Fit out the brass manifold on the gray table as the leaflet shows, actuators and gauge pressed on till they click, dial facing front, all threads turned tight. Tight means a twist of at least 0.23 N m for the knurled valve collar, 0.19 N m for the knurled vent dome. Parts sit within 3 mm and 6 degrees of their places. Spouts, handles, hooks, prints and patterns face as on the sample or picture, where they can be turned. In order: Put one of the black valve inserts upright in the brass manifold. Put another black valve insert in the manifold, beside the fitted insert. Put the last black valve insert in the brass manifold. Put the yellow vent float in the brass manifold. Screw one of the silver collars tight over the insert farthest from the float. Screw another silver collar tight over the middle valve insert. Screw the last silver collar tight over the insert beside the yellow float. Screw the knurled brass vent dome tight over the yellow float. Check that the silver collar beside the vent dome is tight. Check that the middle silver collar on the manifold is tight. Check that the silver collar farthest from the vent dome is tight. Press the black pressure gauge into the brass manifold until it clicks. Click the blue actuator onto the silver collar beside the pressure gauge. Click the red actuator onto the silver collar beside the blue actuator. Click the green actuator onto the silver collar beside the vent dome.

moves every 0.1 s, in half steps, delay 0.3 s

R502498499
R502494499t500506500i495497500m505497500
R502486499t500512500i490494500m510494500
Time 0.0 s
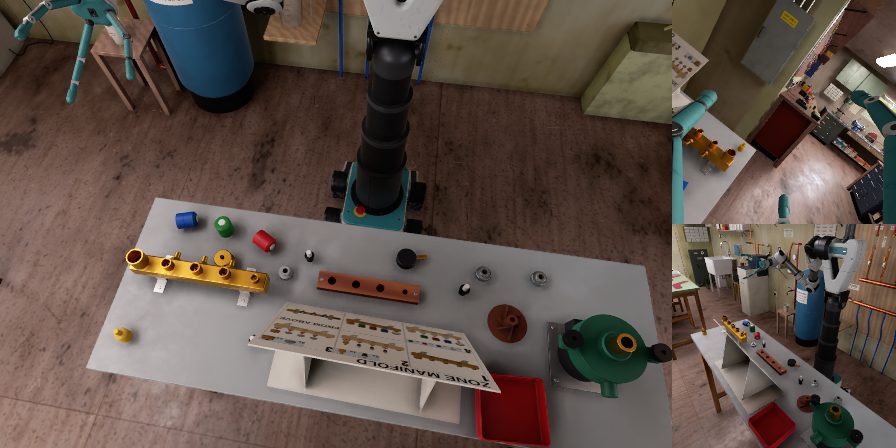C562 R375638403500511401401489499175t500404700i583548700m417548700e449674511

R503484497t500512500i490494500m510494500
Rt500511500i491495500m509495500
Rt500511500i490495500m510495500
R502496499t500511500i490495500m510495500
Rt500511500i491495500m509495500
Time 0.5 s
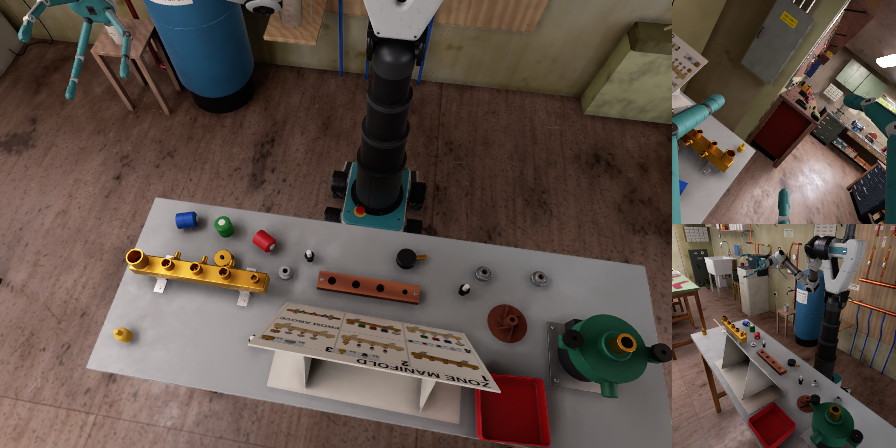C562 R375637403500511401401489499157t500415700i574542700m426542700e448673511

Rt500511500i491494500m509494500
Rt500511500i491494500m509494500
Rt500511500i491494500m510494500
R505496496t500511500i490494500m510495500
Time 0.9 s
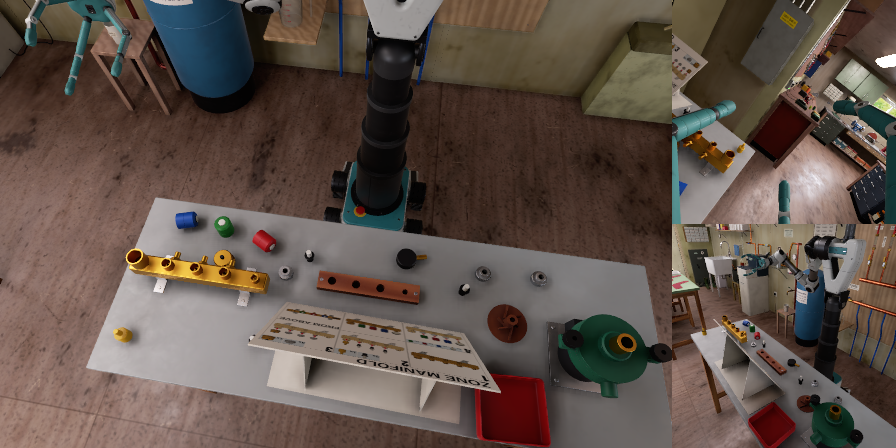C562 R375636403500511401401489499130t500429700i562536700m438536700e448673511

Rt500511500i490495500m510494500
Rt500511500i490495500m510494500
Rt500512500i490494500m510494500
Rt500512500i490494500m510494500
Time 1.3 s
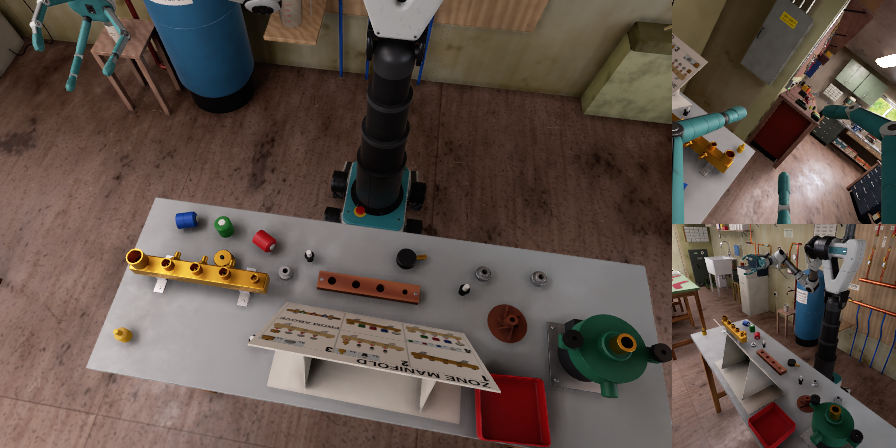C562 R376636403500511401401489499098t500446700i549528700m452528700e448673511

Rt500512500i490494500m510494500
Rt500512500i489494500m511494500
Rt500513500i489494500m511494500
Rt500513500i489494500m511494500
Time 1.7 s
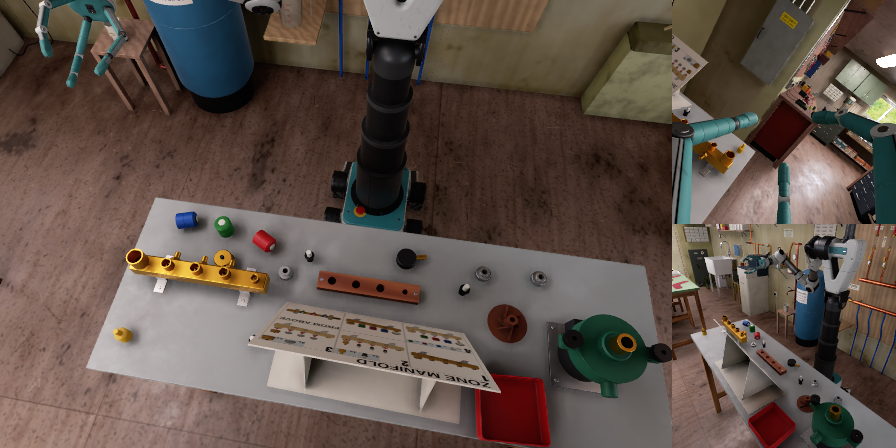C562 R376636403500511401401489499073t500459700i538522700m462522700e448673511

Rt500506500i489494500m511494500
Rt500506500i495497500m505497500
Ri495497500m505497500 B500507500
Rt500507498i493496497m507496497 B500521500
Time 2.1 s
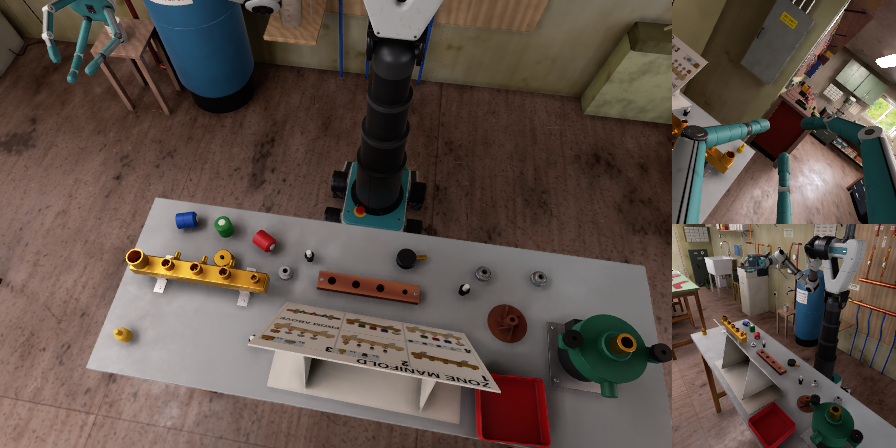C562 R376636403500511401401489499041t500475700i525514700m476514700e448673511

Rt500501500i498499500m502499500 B500538500
B500550500
Ri502501501 B500555500
B500550500
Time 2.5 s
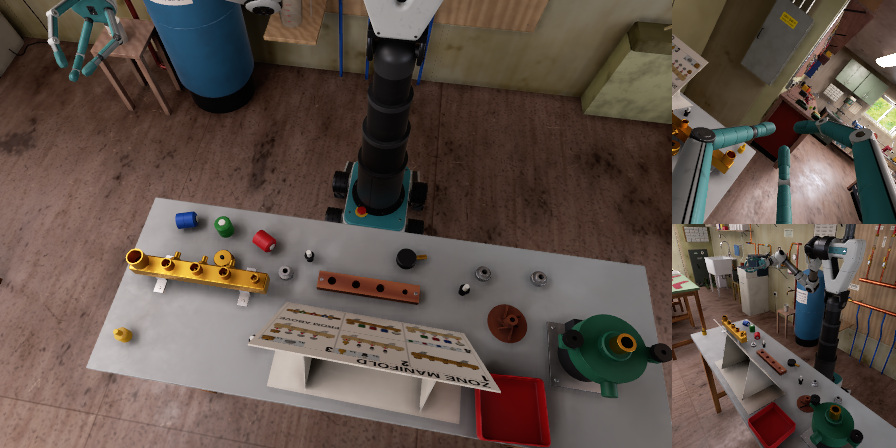C562 R377637402500511401401490499024t500482699i516510699m484509699e451673511

B500538499
B500520499
hold
hold
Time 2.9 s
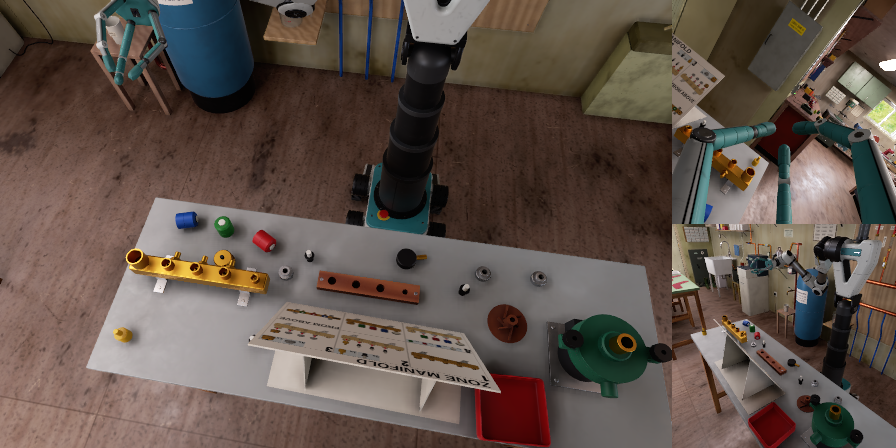C562 R405634397500511401401488499024t500482700i516509699m484509700e477673507

hold
hold
hold
hold
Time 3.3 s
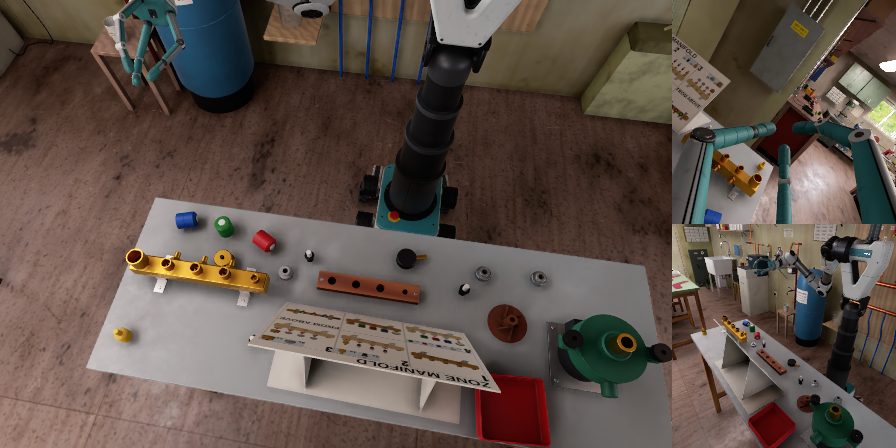C562 R405636398499511401401489499024t500482700i516509699m484509700e476673506

hold
hold
R502498499
hold
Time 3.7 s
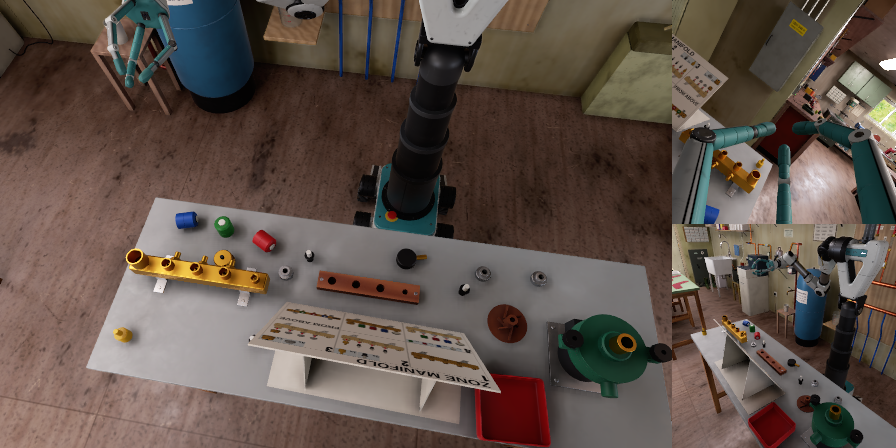C562 R404636398500511401401489499024t500482700i516509699m484509700e477673506

hold
hold
R503498497
R506502494
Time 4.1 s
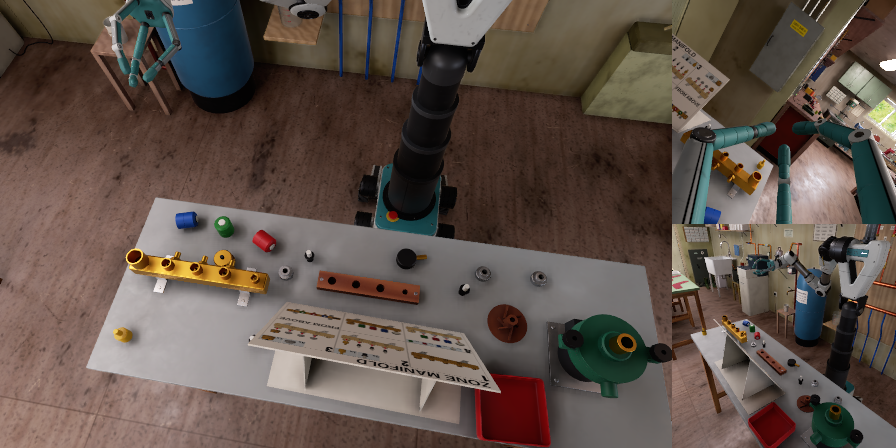C562 R405636398499511401401489499024t500482700i516509699m484509700e478673506

R510508486502498499500
R515518476502494499500e495508485
R522526463502492499500e492512475
R528536451502488499500e494518468
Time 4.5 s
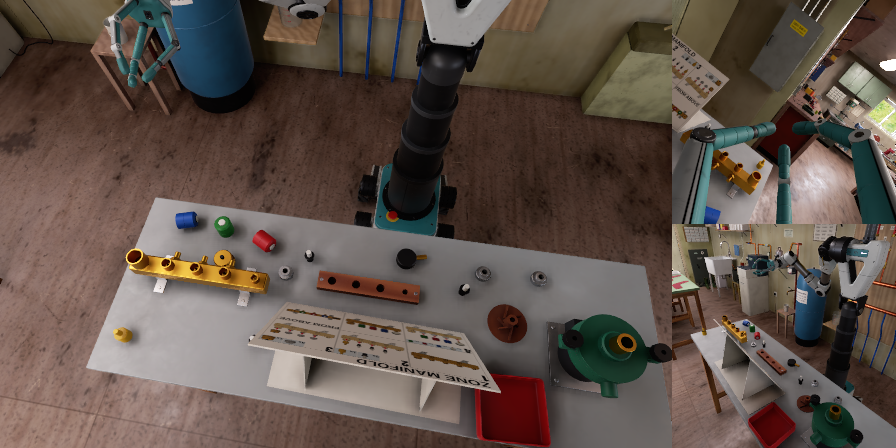C562 R405636397500511401401489499024t500482700i516509699m484509700e477673506

R537542439504486499500e493518465
R546548428506484498500e492520456
R557552416506480498500e492524450
R568556406506478498500e492526444
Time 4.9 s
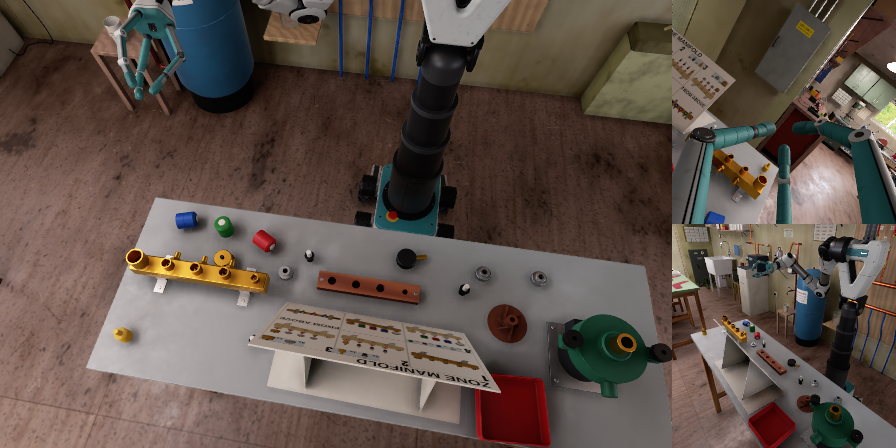C562 R408640392504512401401489495024t500482700i516509699m484509700e477675503

R581558400506474500500e490526438
R593558392507470502500e493526433
R608556387506466504500e492526425
R623554381506464506500e493526420
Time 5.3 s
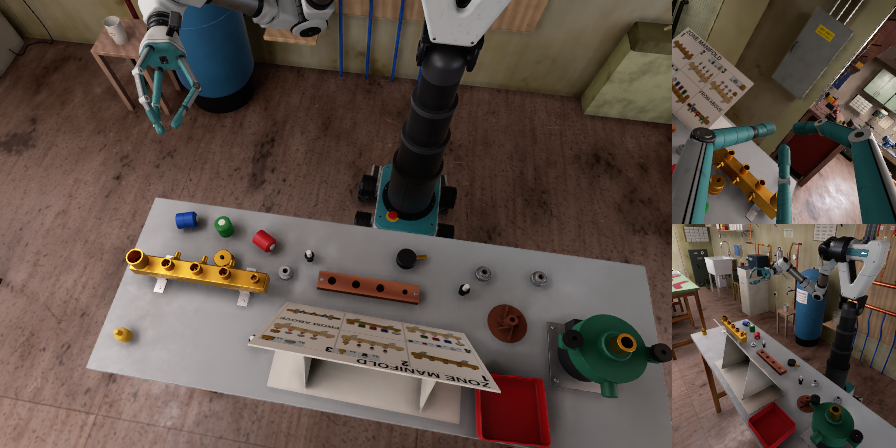C562 R418650378515514402402491483024t500482700i516509699m484509700e477680495

R637548379506462511500e493524414
R652542380504458513500e493520410
R664536385503456516500e494516405
R675530392502454520500e495514401
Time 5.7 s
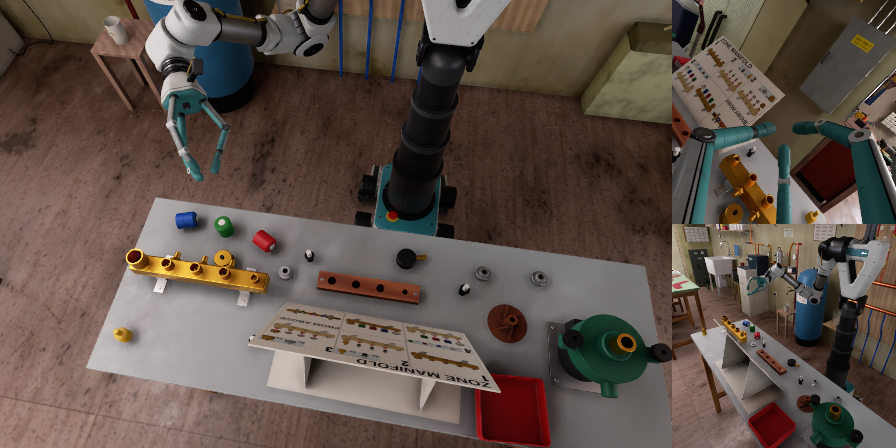C562 R437660359534518407407490464024t500482700i516509699m484509700e476684482

R684524399501452523500e496510398
R689518410501450527500e497504394
R696514423499448530500e498498393
R696510435497448535500e498494393
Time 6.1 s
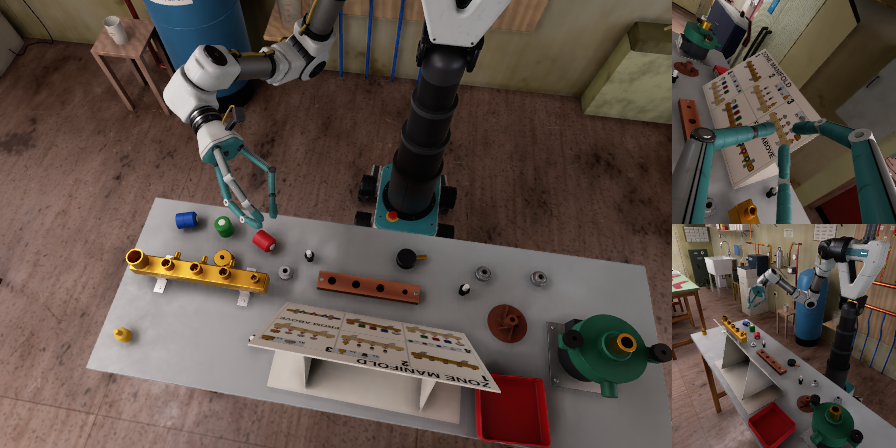C562 R466668339555523420421483441024t500482700i516509699m484509700e476688466

R694508451494448538500e499490395
R689508465492448540500e500484397
R680510478491448543500e503480400
R670512490490448546500e503474402
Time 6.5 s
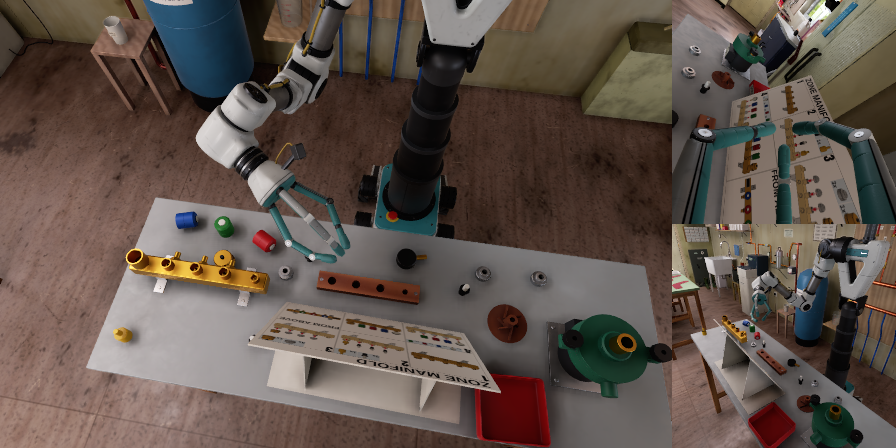C562 R500672326572534439447471421024t500482700i516509699m484509700e476689447

R658516501486450547500e503472406
R642518510487452549500e502468411
R627522515485454549500e502466415
R610524521483456550500e502462417
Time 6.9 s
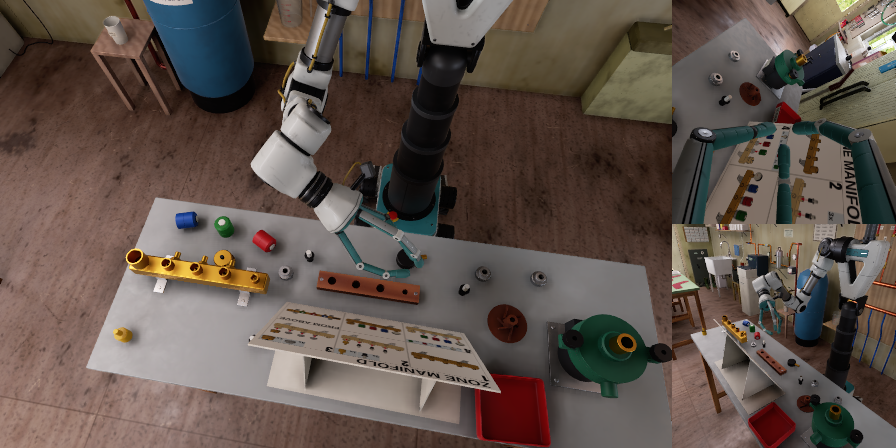C562 R532676322577551461483458411024t500482700i516509699m484509700e477685429

R594528522483458550500e500462424
R577530523483460550500e502460430
R563532524482462548500e501458434
R549532522482464546500e500458441
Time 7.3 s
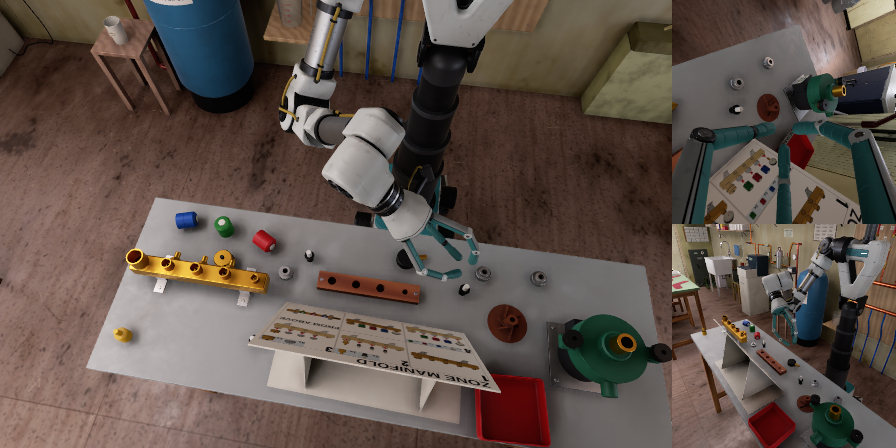C562 R555681325567570476522451416024t500482700i516509699m484509700e478680414

R536532520483468544500e500460448
R527528517484470541500e501462451
R518526515486474540500e500464456
R511524513485476537500e499466460
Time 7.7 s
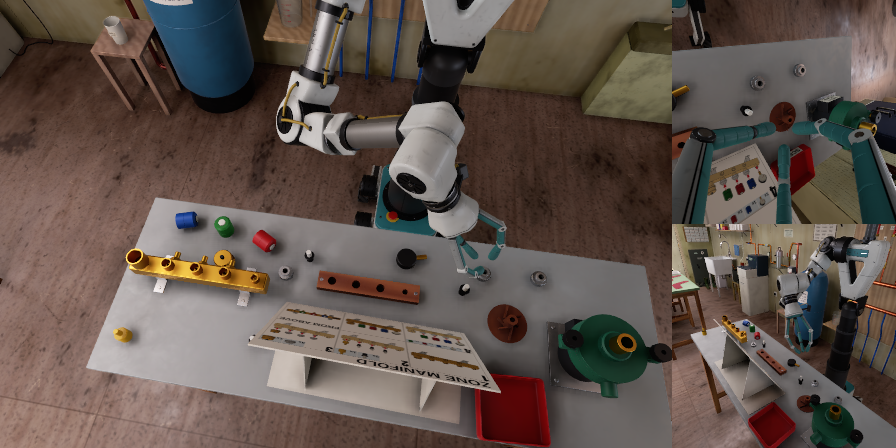C562 R565688329549585482555454430024t500482700i516509699m484509700e479673402

R505522509486480534500e498468467
R501518508487482530500e497472472
R499514504489484525500e498474475
R497512503492488521500e498480480
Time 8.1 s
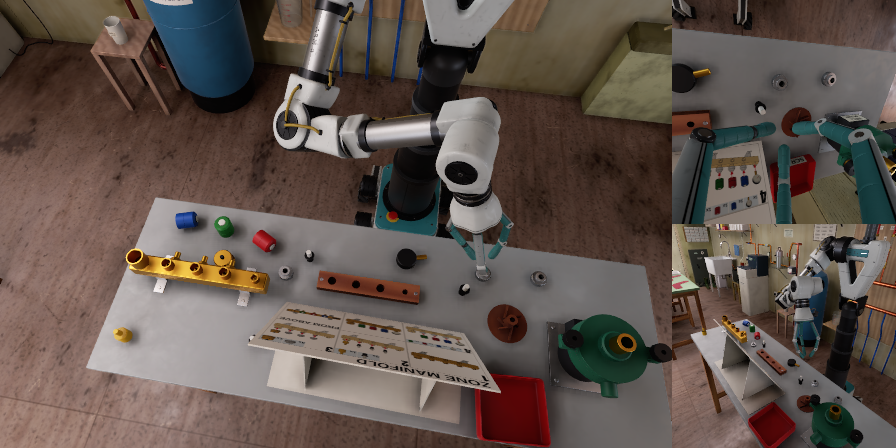C562 R567693331530593480576464445024t500482700i516509699m484509700e479666393

R497508503493490517500e499482485
R499506503496494512500e499488490
R501502502496496508500
R501500502
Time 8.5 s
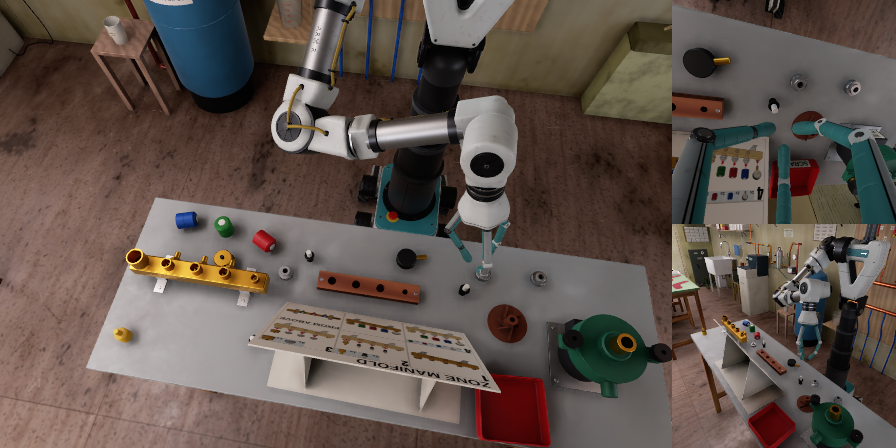C562 R565697331515596475586475456024t500482700i516509699m484509700e479661388

hold
hold
hold
hold
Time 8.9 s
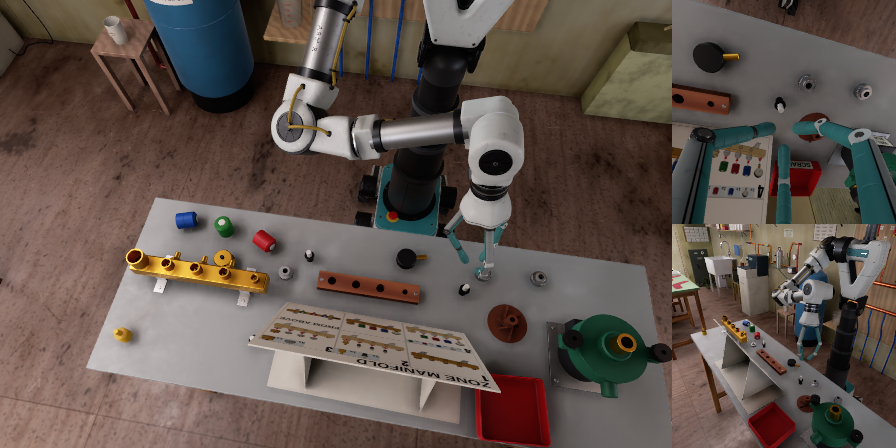C562 R565698331512596474589478459024t500482700i516509699m484509700e479660387

R503500503
R504500505
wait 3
R503498501498496501500
R502500499496492501500t500499500i501500500m499500500
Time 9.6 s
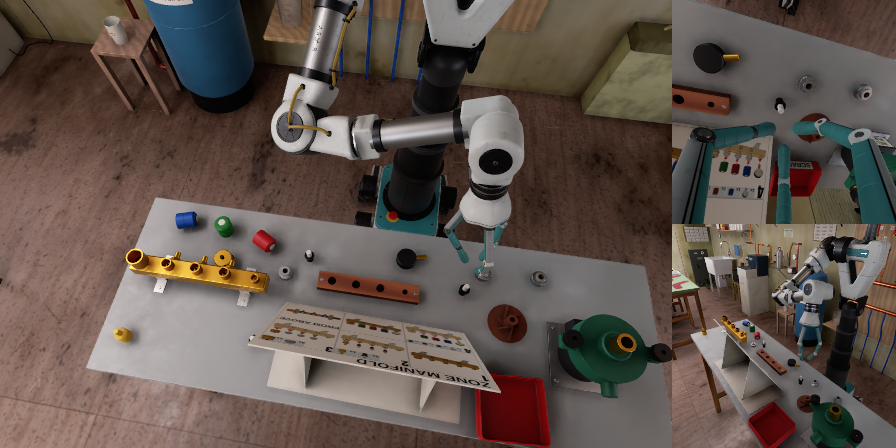C562 R565698332512596474589478459024t500482700i516509699m484509700e479660387

R501510497490484501500
R503524497486478502500
R505544496480472504500
R504558494478468505500
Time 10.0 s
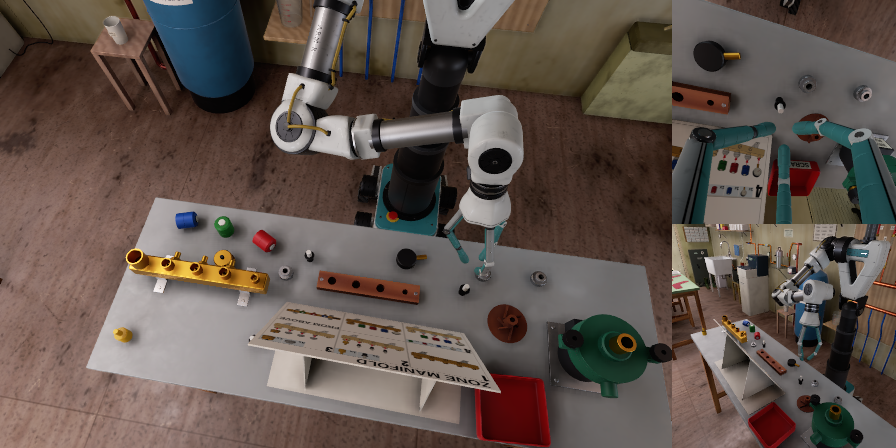C562 R565698331512595473590478462025t500481700i516509699m484509700e479660387

R504568492478470505500
R503570495480474504500
R503562497484480503500
R502546499488486502500
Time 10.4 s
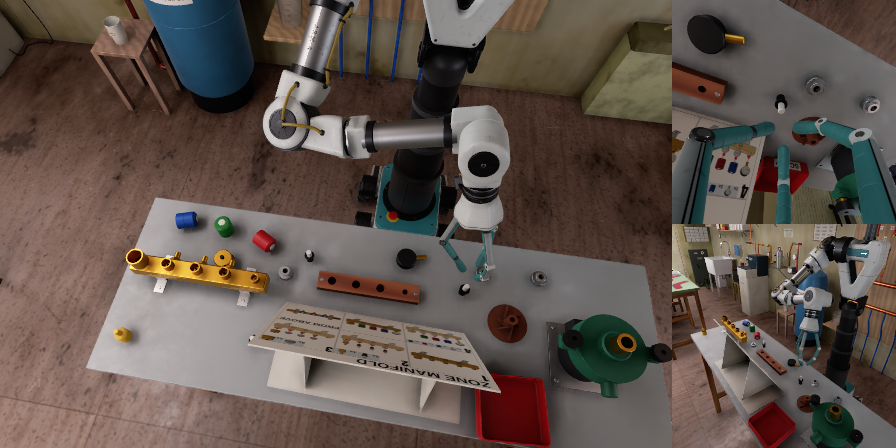C562 R565706330515592465595477480026t500481700i517509699m483509700e475661390

R502528499
hold
hold
hold
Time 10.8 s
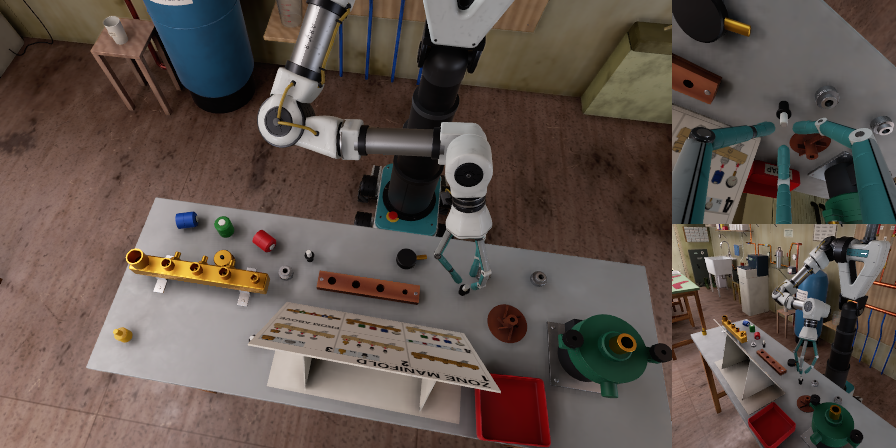C562 R566716328518589458597478494026t500481700i517509699m483509700e471664395

R503506501
R504514499
R505526496
R506532494t500504500i498499500m503498500
R507528496t500506500i496498500m505497500
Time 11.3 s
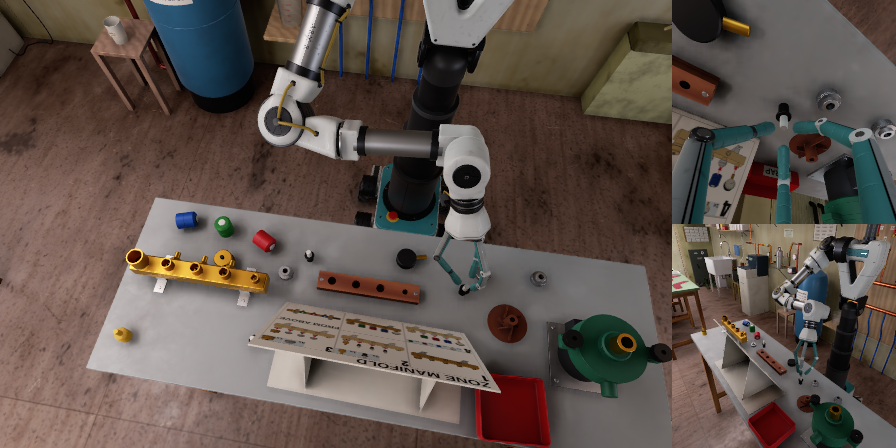C562 R566717328518589458597477494026t500481700i517509699m483509700e471664396

R505520496t500506500m505497500
R504510499500502500500t500506500i496498500m505497500
Ri496498500m504498500
Ri496498500
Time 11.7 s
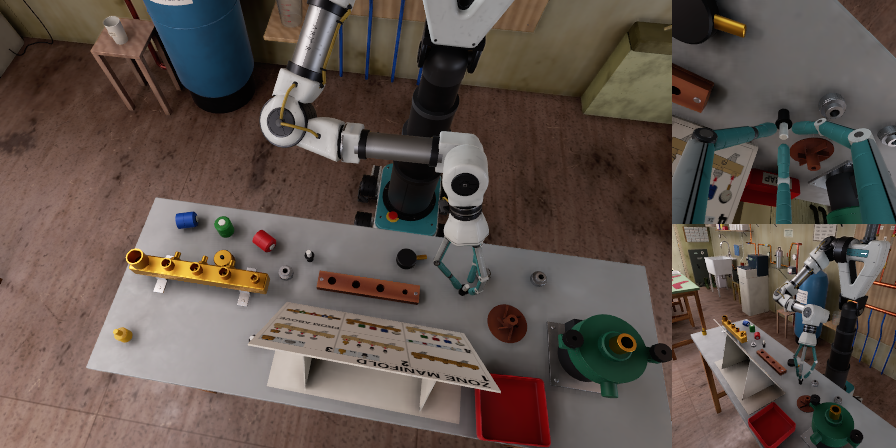C562 R566722327518589458597477494020t500484700i515509699m486508700e472666397

R501498502502502499500t500504499i497498499m505498498
Rt500508497i492495497m510494496
Ri492495496m510494495
Rt500505498i494496497m507496497
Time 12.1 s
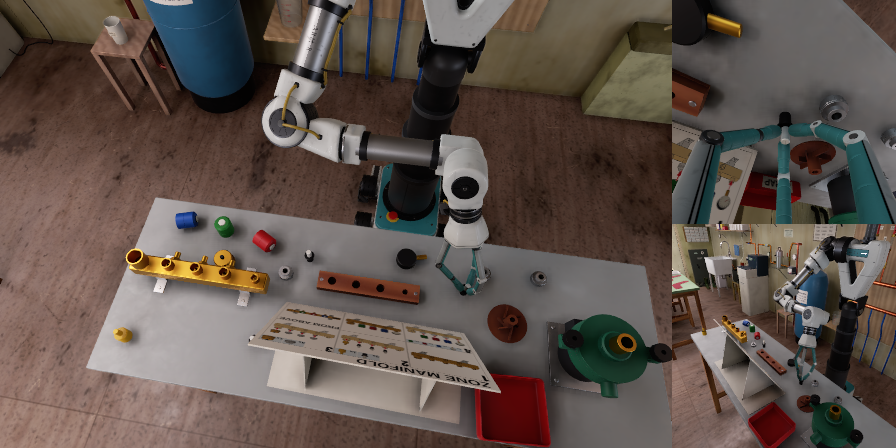C562 R566724327518589458597477493011t500489700i511507700m490506700e473666397

Rt500504499m505497498
Rt500505498i493496497m506496498
R503496501t500507497i491495496m508495496
R503492501
